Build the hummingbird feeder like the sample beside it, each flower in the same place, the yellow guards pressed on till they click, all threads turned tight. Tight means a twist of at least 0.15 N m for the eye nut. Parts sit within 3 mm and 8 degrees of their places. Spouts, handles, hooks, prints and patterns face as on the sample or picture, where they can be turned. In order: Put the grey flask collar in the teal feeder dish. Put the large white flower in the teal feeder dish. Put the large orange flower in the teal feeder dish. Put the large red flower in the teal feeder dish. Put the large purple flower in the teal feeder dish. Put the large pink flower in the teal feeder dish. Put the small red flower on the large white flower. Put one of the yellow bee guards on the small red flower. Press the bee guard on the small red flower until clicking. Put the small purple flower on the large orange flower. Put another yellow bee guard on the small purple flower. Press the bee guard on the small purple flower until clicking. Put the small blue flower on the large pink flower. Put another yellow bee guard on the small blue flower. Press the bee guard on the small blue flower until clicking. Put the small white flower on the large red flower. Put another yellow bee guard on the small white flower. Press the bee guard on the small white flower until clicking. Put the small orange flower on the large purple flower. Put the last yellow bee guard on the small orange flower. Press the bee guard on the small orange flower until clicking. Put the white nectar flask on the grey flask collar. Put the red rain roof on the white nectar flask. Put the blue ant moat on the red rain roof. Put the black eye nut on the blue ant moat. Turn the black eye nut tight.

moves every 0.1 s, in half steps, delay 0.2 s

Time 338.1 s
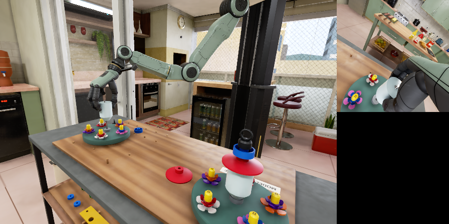C515 R428547435501600500432500427049t520522648i531589650m508590650r487552567e525508483

hold
hold
R500518500
R500536500
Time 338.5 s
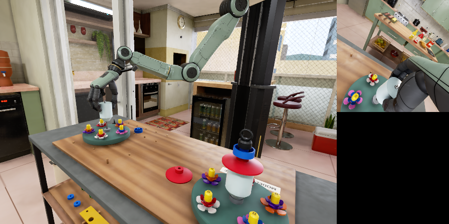C515 R428547435501600500432500427049t520522648i531589650m508590650r487552567e526508483

R502542501
R502538501
R503526499
R503512499
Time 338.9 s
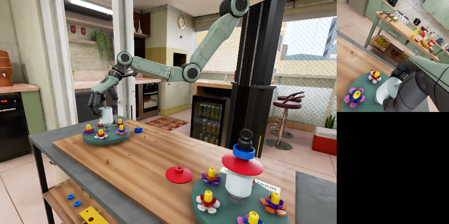C515 R428556435501600500432500427049t520522648i531589650m508590650r487552567e527509483

hold
hold
R500500500
hold
Rt501512499i499494500m500494499
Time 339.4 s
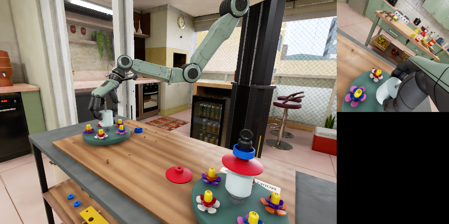C515 R428557435501600500432500427049t520522648i531589650m508590650r487552567e527509483

Rt500504500i500498500m500498500
Rt500499500i500501500m500501500
hold
Ri500501500m500501500
Rt500499500i500501500m500501500
Rt500497500i500503500m500503500
Rt500493500i500506500m500508500r500499503
Rt500495500m500506500r500499506
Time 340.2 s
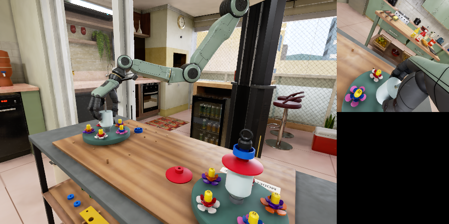C515 R428557435501600500432500427054t520519649i531592650m508593650r487552567e527509483

Rr500499506
Rm500500499r500499507
Rr500499506
Rr500498505
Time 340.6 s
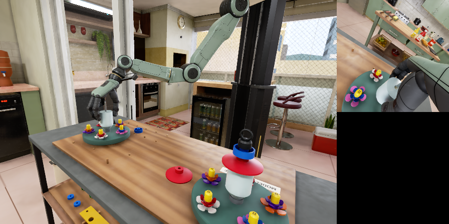C515 R428557435501600500432500427064t520514649i531597650m508598650r487550573e527509483

hold
R500494500
R501474498r500500501
R504452497
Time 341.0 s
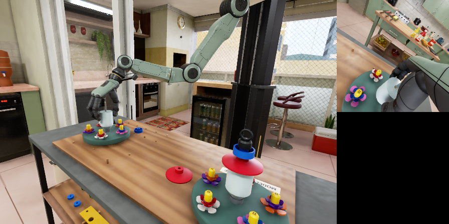C515 R428557435501600500432500427065t520514648i531597650m508598649r487548579e527509483

R519440485
R536440469t500502500i500498500m500499500
R559468449t500506500i500495500m500495500
R573498436t500509500i500491500m500492500
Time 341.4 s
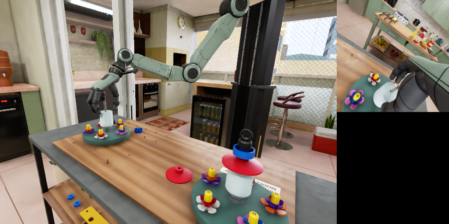C515 R430546433500600499432500427065t520514648i531597650m508598649r487548580e528510482

R580516431500502500500t500511500i500490500m500490500
R580520431t500510500i500495500m500490500
R579524433t500503500i500495500m500496500
R577526432500500500500t500502500m500497500
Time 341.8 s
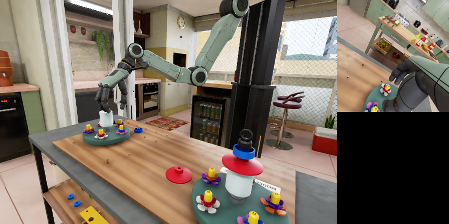C515 R447546419500600500431500427045t520524649i531587650m508589649r487548580e540515478

R577526434i500498500
R578526434501502498500t500506499i499497499m500497499r500500498
R579524433t500501500i500499500m500499500r500499500
R577526432t500503500i500497500m500499500r500500499
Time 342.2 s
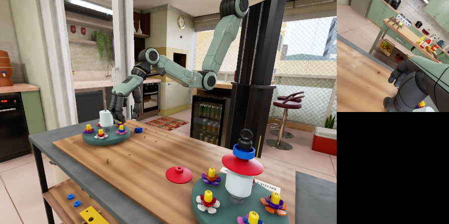C515 R466552402500600500430500428037t520528648i531584650m508584649r487548579e551519475

R577526434t500499501i500501501m500501501r500500501
R577526434t500499500i500501500
R579526433498502499500
R579526433
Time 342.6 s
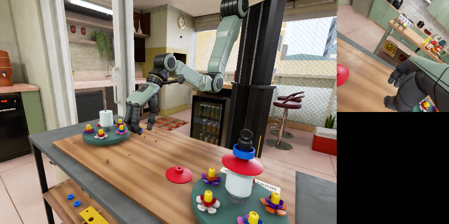C515 R481557389500600501430501428035t520530649i531583650m508584650r487548579e558520473

R576524435
R572526438500500500500
R561524446
R552524455
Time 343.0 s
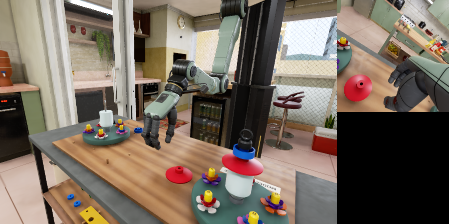C515 R498563374500600500429500429036t520529648i531584650m508584650r487548580e564520469

R536526469498502499500
R520526483
R508516493
R503504499
